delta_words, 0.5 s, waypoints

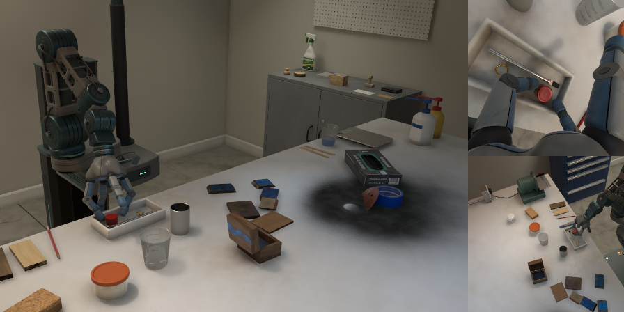R -320 652 1203, 19 87 -45, -87 -6 -49, 43, tips 0 -31 158, 124 0 138, 0 31 158, -124 0 138. Camera 1592, 1 36 93, 100 -4 0

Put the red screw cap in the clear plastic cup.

R down 11 tipaway 0 close 4t500507500i500500500m500494500r500500500
